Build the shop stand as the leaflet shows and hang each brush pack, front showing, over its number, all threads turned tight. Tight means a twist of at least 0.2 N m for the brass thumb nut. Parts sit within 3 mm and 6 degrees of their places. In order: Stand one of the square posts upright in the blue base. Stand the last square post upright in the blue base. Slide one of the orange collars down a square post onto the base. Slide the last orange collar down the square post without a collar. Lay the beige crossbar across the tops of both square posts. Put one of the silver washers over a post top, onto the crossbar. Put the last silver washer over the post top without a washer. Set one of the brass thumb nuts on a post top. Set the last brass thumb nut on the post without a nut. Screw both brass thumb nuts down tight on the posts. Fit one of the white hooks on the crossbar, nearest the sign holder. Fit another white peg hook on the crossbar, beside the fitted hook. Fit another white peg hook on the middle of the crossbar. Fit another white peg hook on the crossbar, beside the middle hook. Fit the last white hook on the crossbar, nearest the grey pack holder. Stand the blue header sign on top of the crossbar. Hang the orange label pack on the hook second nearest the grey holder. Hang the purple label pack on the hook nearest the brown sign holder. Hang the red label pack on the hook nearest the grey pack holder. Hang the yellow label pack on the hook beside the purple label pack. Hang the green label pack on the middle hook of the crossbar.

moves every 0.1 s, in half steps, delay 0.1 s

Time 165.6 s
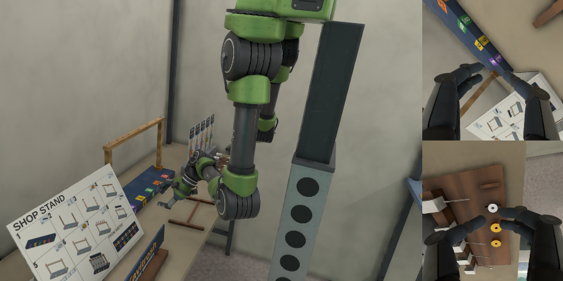C521 R555686672495600502593505464020t500481630i512518630m488518631e567610581 L467670525431563536510558419034t500526646i512475647m488475647e528614437

hold
R500510498
R500520500
R500530500
R500530500
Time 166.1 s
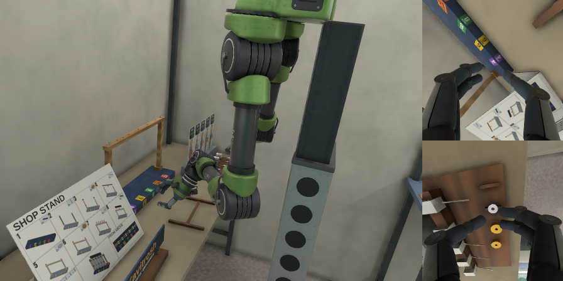C521 R554688672496600502593505464020t500481630i512518630m488518631e567609581 L467670525431563536510558419034t500526646i512475647m488475647e528614437

R500530498
R500528498
hold
hold
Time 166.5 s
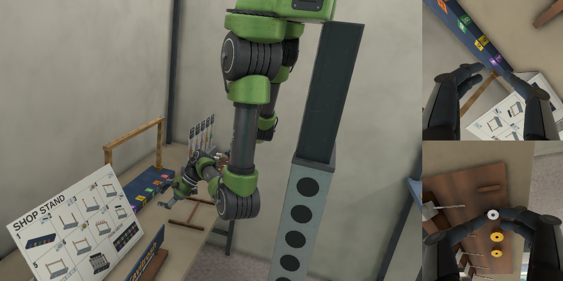C521 R554694672495600502593505464020t500481630i512518630m488518631e567609584 L467670525431563536510558419034t500526646i512475647m488475647e528614437

R502500498
Rt500505500i500496500m500496500
Ri500495500m500495500
R500498498t500501499m500495500
